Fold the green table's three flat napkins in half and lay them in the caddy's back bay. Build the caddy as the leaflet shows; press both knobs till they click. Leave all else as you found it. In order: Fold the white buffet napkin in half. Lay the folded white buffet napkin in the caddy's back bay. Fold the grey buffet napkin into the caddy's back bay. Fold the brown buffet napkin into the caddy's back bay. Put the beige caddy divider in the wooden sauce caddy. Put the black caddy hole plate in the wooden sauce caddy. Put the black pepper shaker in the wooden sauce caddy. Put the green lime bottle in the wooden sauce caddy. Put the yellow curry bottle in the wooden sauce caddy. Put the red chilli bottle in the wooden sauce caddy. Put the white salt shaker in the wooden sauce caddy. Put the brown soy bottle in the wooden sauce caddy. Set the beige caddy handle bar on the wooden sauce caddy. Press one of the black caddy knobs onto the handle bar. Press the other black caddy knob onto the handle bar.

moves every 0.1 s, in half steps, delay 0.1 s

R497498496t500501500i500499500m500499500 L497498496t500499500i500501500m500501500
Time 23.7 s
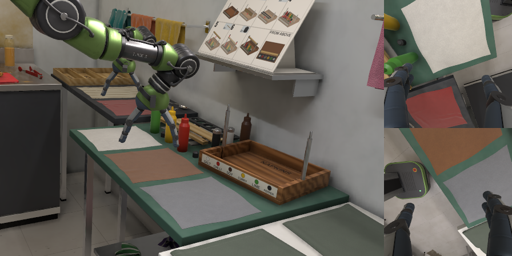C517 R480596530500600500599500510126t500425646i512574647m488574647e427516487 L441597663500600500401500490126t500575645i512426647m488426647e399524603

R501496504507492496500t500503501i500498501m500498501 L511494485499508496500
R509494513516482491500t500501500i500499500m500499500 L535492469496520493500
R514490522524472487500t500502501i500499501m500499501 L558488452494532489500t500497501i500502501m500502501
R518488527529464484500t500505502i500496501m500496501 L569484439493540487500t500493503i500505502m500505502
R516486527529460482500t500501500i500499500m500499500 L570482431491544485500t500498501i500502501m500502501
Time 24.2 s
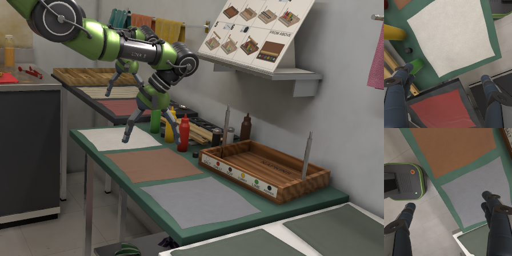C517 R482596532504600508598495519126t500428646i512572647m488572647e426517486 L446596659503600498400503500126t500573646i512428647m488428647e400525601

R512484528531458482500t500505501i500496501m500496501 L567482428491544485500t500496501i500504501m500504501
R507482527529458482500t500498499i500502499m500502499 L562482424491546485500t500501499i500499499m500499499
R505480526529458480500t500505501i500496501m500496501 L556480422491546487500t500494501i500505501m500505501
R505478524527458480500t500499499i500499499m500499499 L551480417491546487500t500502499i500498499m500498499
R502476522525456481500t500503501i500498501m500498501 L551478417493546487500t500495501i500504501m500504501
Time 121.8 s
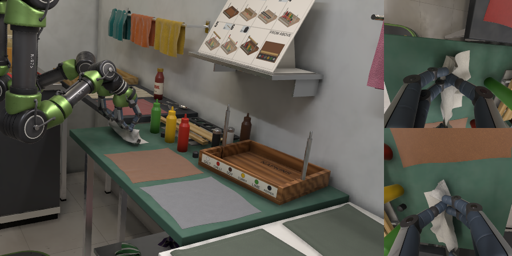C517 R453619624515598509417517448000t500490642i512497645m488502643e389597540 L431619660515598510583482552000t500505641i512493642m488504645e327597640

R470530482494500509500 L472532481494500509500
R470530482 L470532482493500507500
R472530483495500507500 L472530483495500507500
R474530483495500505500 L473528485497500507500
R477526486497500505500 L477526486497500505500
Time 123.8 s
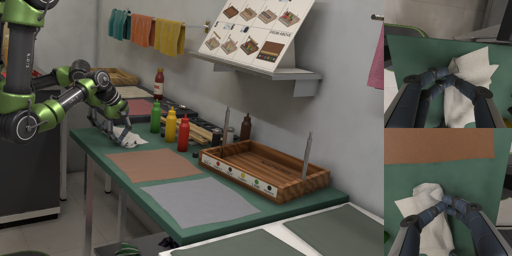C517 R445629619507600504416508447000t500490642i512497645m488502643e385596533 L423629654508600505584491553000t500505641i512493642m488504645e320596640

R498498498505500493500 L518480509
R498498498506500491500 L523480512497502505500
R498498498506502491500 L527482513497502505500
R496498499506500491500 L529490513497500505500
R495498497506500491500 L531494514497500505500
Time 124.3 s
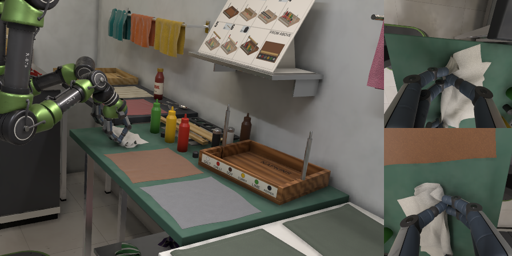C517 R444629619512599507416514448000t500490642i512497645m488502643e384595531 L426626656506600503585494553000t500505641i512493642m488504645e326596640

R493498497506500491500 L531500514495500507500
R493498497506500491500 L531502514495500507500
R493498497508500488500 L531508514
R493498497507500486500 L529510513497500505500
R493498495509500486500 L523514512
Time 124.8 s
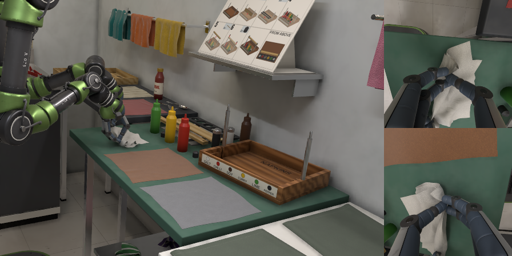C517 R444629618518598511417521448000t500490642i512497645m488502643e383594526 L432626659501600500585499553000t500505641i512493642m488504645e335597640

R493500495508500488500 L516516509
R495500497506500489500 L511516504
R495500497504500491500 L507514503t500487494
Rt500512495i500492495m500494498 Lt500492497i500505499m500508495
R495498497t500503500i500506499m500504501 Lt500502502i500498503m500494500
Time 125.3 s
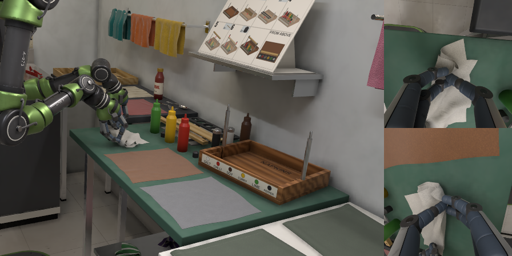C517 R443629618526595516419530450000t500490642i512497645m488502643e382593521 L436629660500600500585500553000t500505641i512493642m488504645e339597641

Rt500497503i500513501m500510503 Lt500509504i500495503m500485501
R497496496t500493503i500515501m500512503 Lt500511504i500493503m500486501
R497496496t500491503i500517502m500511502 Lt500511503i500493502m500483501
R495496497t500495501i500510501 Lm500491501
R496496499t500496500i500506500m500505500 Lt500505501i500495501m500493501
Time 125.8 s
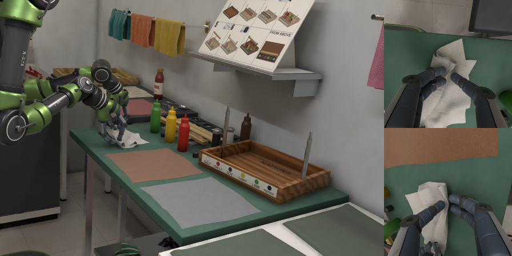C517 R443628618527595516419531450011t500485645i512513646m488513646e382593520 L436630661500600500585500553010t500515645i512487646m488488646e339597641

R496496499t500496500i500503500m500505500 Lt500504500i500495500m500496500
R496496499t500495500i500504500m500505500 Lt500505500i500495500m500495500
Rt500496500i500504500m500504500 Lt500503500m500497500
R495496497t500496500i500504500m500504500 Lt500505500i500495500m500495500
Rt500496500i500504500m500504500
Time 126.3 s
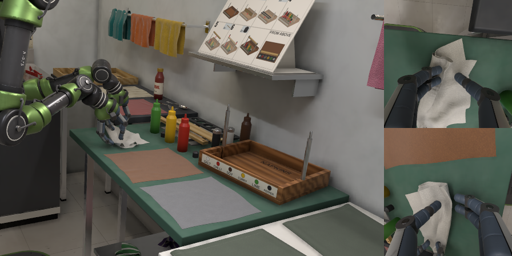C517 R442628617527595516419531450026t500478646i512521646m488521646e382592520 L436630660500600500585500553025t500522646i512480647m488480646e339597641

R495496497t500495500i500505500m500505500 Lt500505500i500494500m500495500
R495496497 L498498498m500496500
R495492497500500502500t500498500 L498494498
R493488497499500504500 L498488498
R493480495495500507500 L498480498
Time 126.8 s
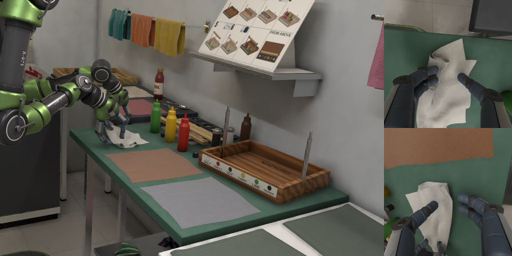C517 R442627617527595516419531450037t500472646i512526646m488526646e382592519 L436629660500600500585500553036t500527646i512474647m488474646e339597641

R491474496492500512500 L496472499
R493472497489502516500 L493468497500502500500
R498472500488504521500 L489468496500504500500
R507476507487510525500 L485470495500510500500
R514480509485514527500 L478474494500514500500
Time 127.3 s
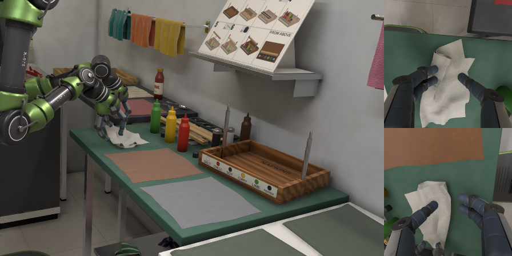C517 R441623616519597512417522449037t500472646i512527646m488527646e383594524 L436625660500600500585500552037t500527646i512473647m488474646e339597641

R516484511487518525500 L476482493500518500500
R516490511488518523500 L476486493500518500500
R514492509491514516500 L478492494500514500500
R512494508492512512500 L483494495500512500500
hold
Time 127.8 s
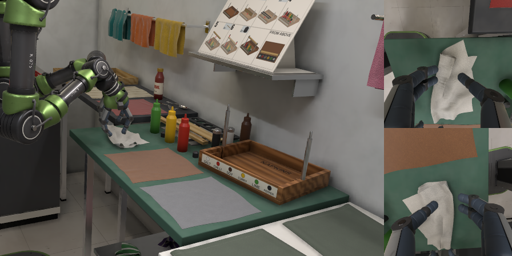C517 R443621618504600503410504457037t500472646i512527646m488527646e388596538 L432621659500600500590500543037t500527646i512473647m488474646e336597640

R502498502497504505500 L493498497
hold
hold
hold
R496504503502494498500
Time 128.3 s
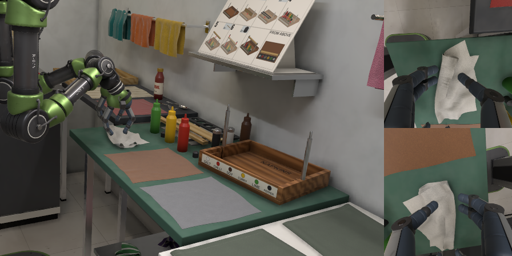C517 R444620619500600500408500460037t500472646i512527646m488527646e390597541 L431621659500600500592500540037t500527646i512473647m488474646e335597640

R495510505501488496500
R490520510503480495500
R488528511503478495500
R490534510503480495500
R493536505503486495500
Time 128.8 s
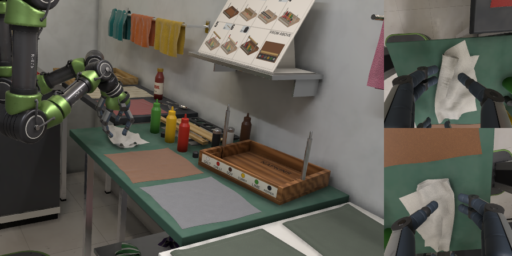C517 R443623620502600501413503451037t500472646i512527646m488527646e389597539 L431621659500600500592500540037t500527646i512473647m488474646e335597640

R495534503
R498532500
R498526500
R498518498
R498510500
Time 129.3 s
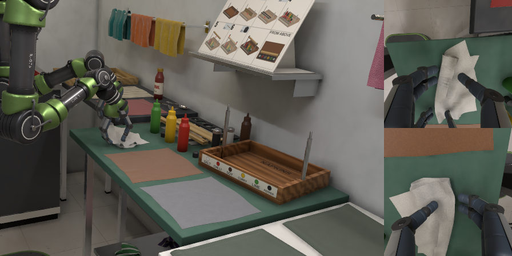C517 R443630621504600503415505447037t500472646i512527646m488527646e387596536 L431621659500600500591500540037t500527646i512473647m488474646e335597640

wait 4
R500500498
R500502498
R500504498
R498506498
hold
Ri500500501
hold
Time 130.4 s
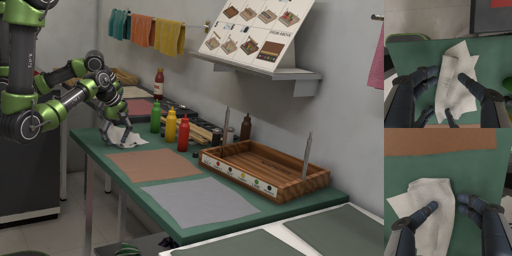C517 R443631621504600503415505447037t500472646i512526646m488526646e387596536 L430621659500600500592500540037t500527646i512473647m488474646e335597640

Rm500501501
hold
R500504500
R498504498t500502499i500500501m500500501
Rt500507498i500496499m500496499
R495504497t500512496i500491498m500491498
R495504497t500519494i500485496m500485496
R495502497i500486496m500486496
R493500497t500516494i500485496m500485496
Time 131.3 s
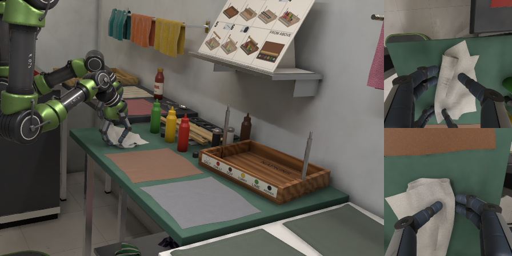C517 R442631621504600502415504447017t500484642i512519645m488518645e387596535 L431621659500600500591500540037t500527646i512473647m488474646e335597640

R493500495t500512496i500488497m500489497
R493502495m500492498
R493504495t500507498i500492498m500492498
R493504495t500506498m500493498
R493504495t500509497i500491497m500491497
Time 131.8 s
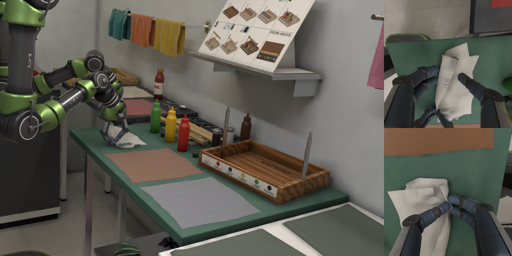C517 R442632620504600503415505447000t500496639i512508643m488508643e386596534 L431621659500600500591500540037t500527646i512473647m488474646e335597640

R493504495t500510496i500490496m500490496
R493504495t500511495i500489496m500489496
R493504495
R493504495
R495506495t500512494i500489495m500489495
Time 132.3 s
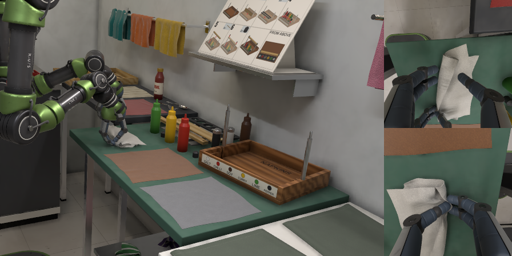C517 R441632620504600503415505447000t500496640i512507643m488507644e386596533 L431621659500600500591500540037t500527646i512473647m488474646e335597640

hold
hold
hold
R497504496
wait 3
R495498497498500502500 L498496498
R495492495 L498494498
R497482495496498503500 L497490496500498500500
R497472496496498503500 L497488496
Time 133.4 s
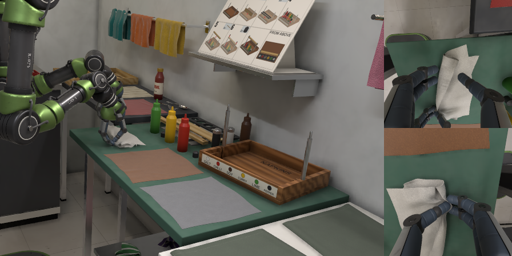C517 R440632619504600503415504447000t500496640i512507644m488507644e386596533 L430621659500600500591500540037t500527646i512473647m488474646e335597640

R500464498497498505500m500488495 L497486495500496500500
R499462496497500505500i500488495 L495486495
R499462494 L495488495500496500500
R499460494496500503500t500513494 L495488495
R499462494 L495488495502496500500
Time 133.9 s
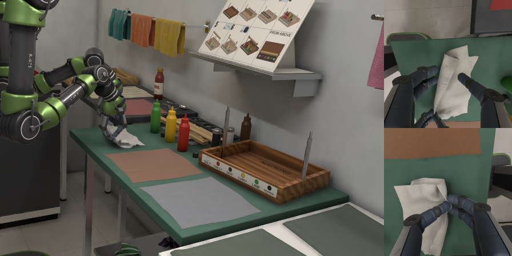C517 R440626619501600501415501447000t500496640i512506644m488506644e387596536 L430619658500600500591500542037t500527646i512473647m488474646e335597640

R500462492 L495488495
R500464490498500502500t500514493i500487494m500487494 L495490495500496500500
R502464489 L495492495
R502466489 L497492495500496500500
R502470489 L497494495
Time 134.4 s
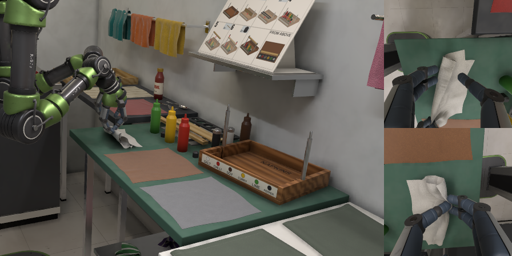C517 R440619617500600500415500447000t500497641i512507644m488507644e388596538 L429617657500600500590500544037t500527646i512473647m488474646e336597640

R500476492i500486494
R498482492 L495496497
hold
hold
Rm500486493
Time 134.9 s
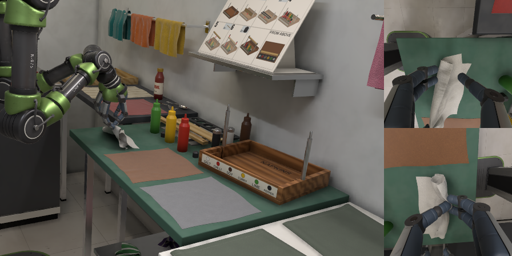C517 R441615616499600499415499447000t500497641i512507645m488507645e388596539 L429616657500600500589500545037t500527646i512473647m488474646e336597640

hold
L500500498
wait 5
L502500498497500505500i500501500m500501500
L505502495494500509500t500499500m500501500
R500500500 L508504490491502518500t500495499i500503500m500503500
R500502500 L514508487489504525500t500498500i500502500m500502500
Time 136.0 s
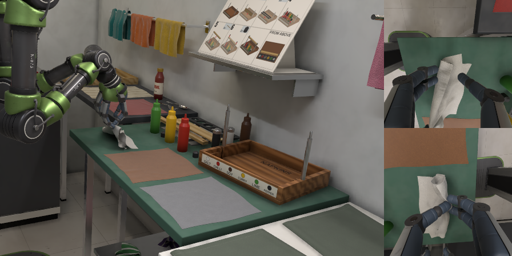C517 R441614616499600499415499447000t500497641i512507645m488506645e388596539 L429616656498600499589502545036t500527646i512474647m488474646e337597640

L515510485485506529500t500497499i500503499m500502499
R498504500 L515512485484506532500t500499500i500502500m500501500
R498504500 L515514483484504532500t500497500i500502500m500502500
R498506500502500498500 L515518483484504532500t500500501m500501501
R500508500 L513524485487504527500t500498500i500502500m500502500
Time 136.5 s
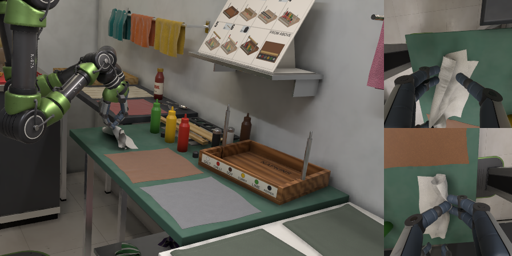C517 R441615616499600499415499447000t500497641i512507645m488506645e388596539 L432618653480598491588522542029t500523645i512477646m488477646e349596642

R500510500 L510528488490504522500t500501500i500500501m500501500
R500510502 L502532491493502514500i500499500
R500510502 L499534494i500499500
R498510502 L495532497
R498510502 L495528497
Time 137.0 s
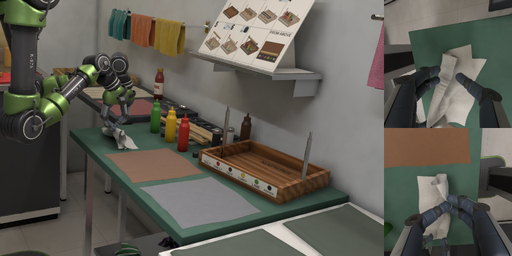C517 R441617616500600500415500447000t500497641i512507645m488506645e388596538 L433623651466593485585537538029t500523645i512478647m488478646e356594643

L493522497
R500506500 L495516497
R500502500
hold
hold
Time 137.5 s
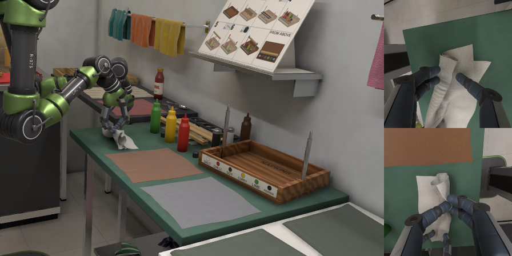C517 R441618617500600500415500447000t500497641i512507645m488506645e388596538 L433628651466593484585538538029t500524645i512477647m488478646e355595643

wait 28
Lt500499500i500501500
L498500498t500498500i500502500m500501500
Lt500493498i500505499m500505499
L496500499t500499500i500501500m500501500
L496500499t500492497i500507498m500506498
Lt500499501i500502500m500502500
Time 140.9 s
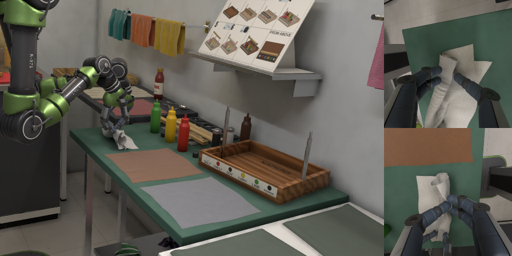C517 R441618617500600500415500447000t500497641i512507645m488506645e388596538 L432629650466593484585538538022t500520645i512480646m488480646e354595643

L498500498t500496499i500504499m500503499
Lt500502502i500499501m500500501
Lt500498500i500502500m500501500
Lt500500501i500501501m500501501
L498500498t500497499i500502500m500502500
Lt500491497i500506498m500506498
Lt500500501i500501500m500501500
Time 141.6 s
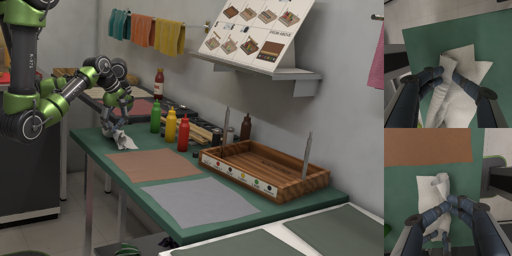C517 R441618617500600500415500447000t500497641i512507645m488506645e388596538 L432629650466593484585538538014t500515644i512485646m488484646e354595643

Lt500498500i500503500m500502500
L496500499t500501502i500500502m500500502
Lt500498501i500503501m500503501
L496500499t500501501i500500501m500501501
Lt500494498i500505498m500505498
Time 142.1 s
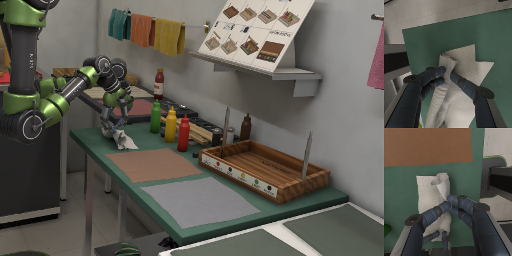C517 R441618617500600500415500447000t500497641i512507645m488506645e388596538 L432629650466593484585538538008t500512645i512488647m488487647e354595643

Lt500490496i500509497m500508497
L498500498t500483492i500514494m500513495
L496500499t500481489i500516492m500515493
Li500513493m500513494
hold
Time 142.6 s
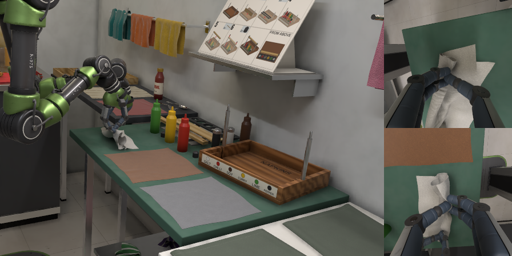C517 R441618617500600500415500447000t500497641i512507645m488506645e388596538 L432629650466593484585538538000t500501640i512497643m488496643e353595642

Lt500488493i500512495
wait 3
Lt500487493
hold
hold
Li500512494m500511495
hold
hold
L498492498502500498500
R500496498 L496484499505498493500
R502492498500502500500 L493472497506496489500
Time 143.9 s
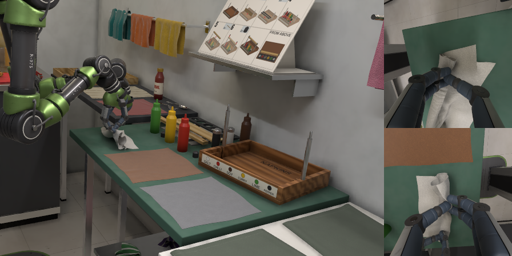C517 R441618617500600500415500447000t500497641i512507645m488507645e388596538 L431629650466593484585537538000t500501641i512497644m488497644e353595642

R504490497 L491464498509494484500
R504486497 L489458498509492482500
R504484499 L489456498511492482500
R504482501 L485456499511492482500
R503480504 L484456499511492482500
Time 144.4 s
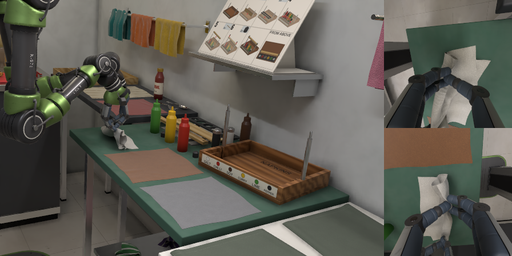C517 R442617616500600500415500447000t500497641i512507645m488507645e388596539 L430623650476596488586527543000t500501641i512497644m488497644e349596642

R503478504 L482456500511490482500
R501476504 L480458500509490482500
R501472506 L480458500509490484500
R501474506 L482464500507492486500
hold
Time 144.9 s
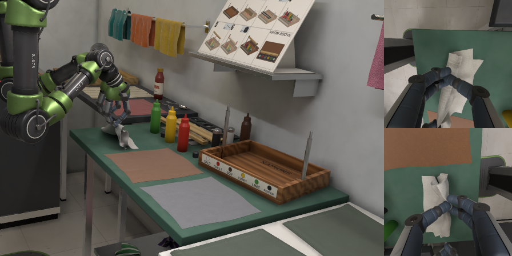C517 R443613617500600500415500448000t500497641i512507645m488506645e390597541 L428615650487599493586514549000t500501641i512497644m488497644e342597641

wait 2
Lt500490495i500510495m500509496
Lt500496498i500504498m500504498
Lt500502501i500499500m500499500
Lt500506503i500496502m500495502
hold
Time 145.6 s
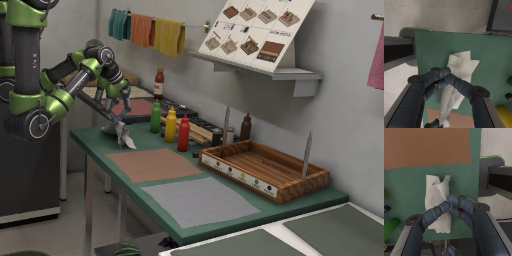C517 R443611618500600500415500447000t500497641i512507645m488506645e391597543 L426612650492600495585509552000t500503642i512496645m488495644e340597640

hold
L500498502502498498500t500503501
L503498505502494498500t500504501i500496501m500497501
L508500509503490495500t500508501i500493501m500495501
L513500514505486495500t500505501i500495500m500497500
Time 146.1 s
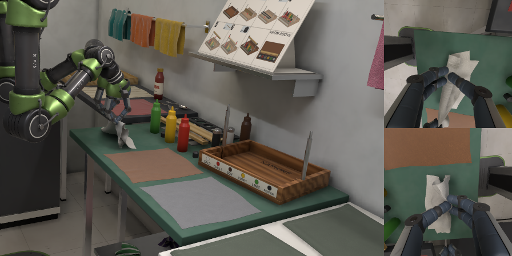C517 R443611618500600500415500447000t500497641i512507645m488506645e391597543 L427612651493600496585508553001t500509645i512492646m488491646e340597640

R498500498 L515500515507484493500t500507501i500493500m500494500
L518500517509482492500t500503500i500497500m500497500
L518500517509482492500t500506500i500494500m500493500
R498500498 L518502517509482492500t500502500i500497500m500497500
R498502498502500498500 L518502517509482492500t500506500i500493500m500493500
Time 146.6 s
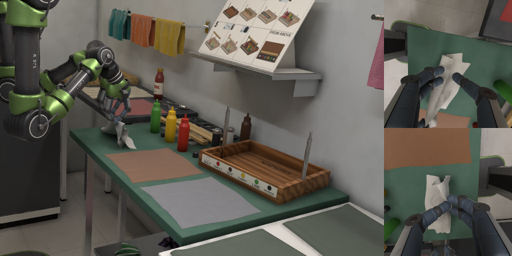C517 R443611618500600500415500447000t500497641i512507645m488506645e390597543 L430612654498600500578502562017t500518645i512484646m488484646e341597640

Rt500514492 L518504517509482492500t500503500i500497500m500497500
R498504498 L518504517509482492500t500507500i500493500m500494500
R496504499 L518504517508482490500t500503500i500497500m500497500
R496504499 L518506519508482490500t500506500i500493500m500493500
R496504499502500498500 L516506519508482490500t500503500i500497500m500497500
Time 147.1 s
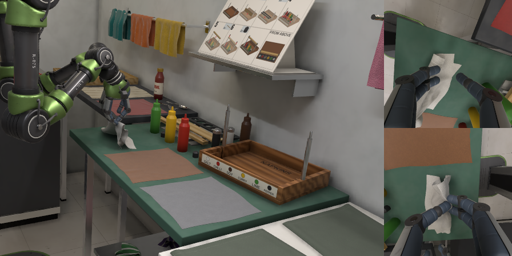C517 R443611618501600501415501448000t500497641i512507645m488506645e390597542 L434613658503600505570495571030t500524645i512477647m488477646e343596640

R495506497 L516508519509480492500t500506500i500494500m500494500
R495508497 L516510517509482492500t500503500i500498500m500497500
R495510497503498495500 L518514517509482492500t500505500i500495500m500495500
R493512497 L518518517509482492500t500503500i500497500
R491516496503500493500 L515528515507482493500
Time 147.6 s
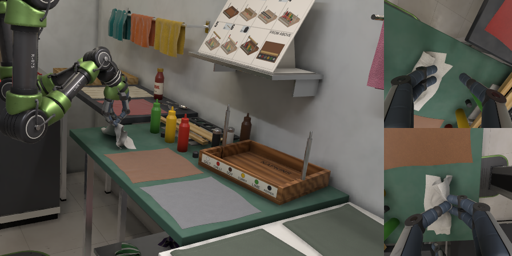C517 R442613617503600502415503447000t500497641i512507645m488506645e389597540 L438615661507599511561487578044t500531645i512471647m488470646e344596640

R489520494505500493500 L513536514505486493500
R486524493505500493500 L508544509503490495500
R484526491505500493500 L503548505
R482524491 L500548502
R484522491503500495500 L498544500
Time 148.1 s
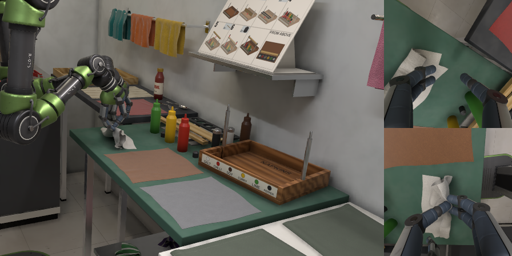C517 R440617616507600504415508447000t500497641i512507645m488506645e386596534 L440623664509599514554483583046t500532645i512469647m488469646e343596640

R486516493 L498534500
R489512494 L498526498
hold
R496504499
hold
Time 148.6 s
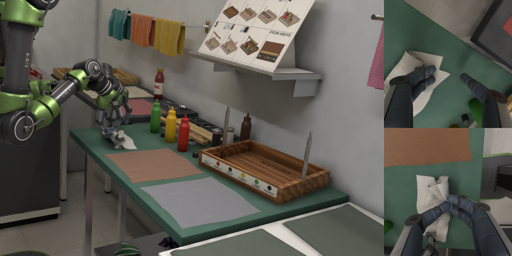C517 R438620615509599505416510447000t500497641i512507645m488506645e385595529 L440629664509599514554483583046t500532645i512469647m488469646e342597640

hold
L498500500
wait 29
L500500500
L500502500
L500504500
L500506500
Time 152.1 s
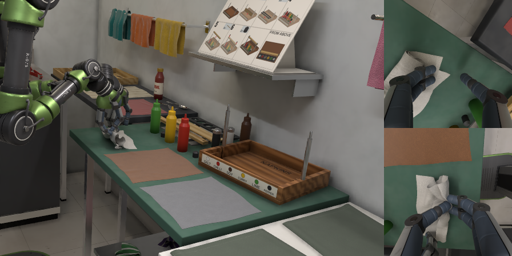C517 R438620615509599505416510447000t500497641i512507645m488506645e385595529 L440629664509599514554483583046t500532645i512469647m488469646e341597640

L498506500
L498506500
L498506500
L500506500
L507504503502500500500
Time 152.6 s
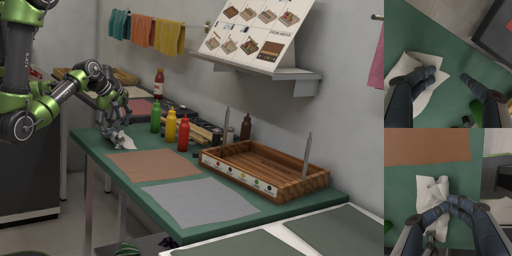C517 R438620615509599505416510447000t500497641i512507645m488506645e385595529 L440630664509599514554483583046t500532645i512469646m488469646e341597640

L517504505
L525502505i500499501m500500501
L530502506
L530500506
L530500506
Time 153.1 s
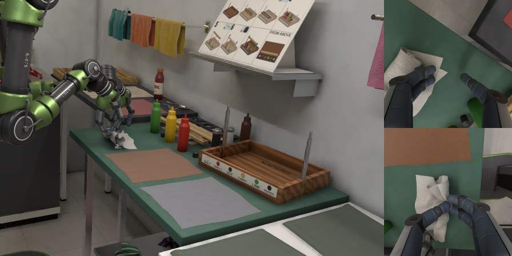C517 R438620615509599505416510447000t500497641i512507645m488506645e385595529 L443630664509599515554483583046t500532645i512469646m488469646e345596640

L530500506
L530500506
L530500506
L529500504
L529500504
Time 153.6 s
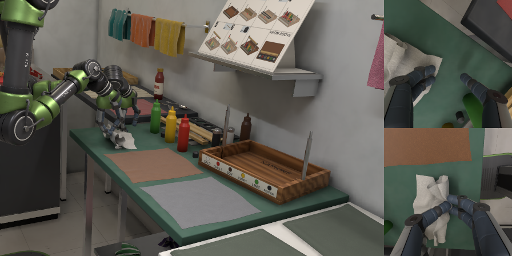C517 R438620615509599505416510447000t500497641i512507645m488506645e385595529 L449630666509598515554483583047t500532645i512468647m488469647e350595641

L529500504
L530498506
L530498506m500500499
L530500506i500501499
L527500505
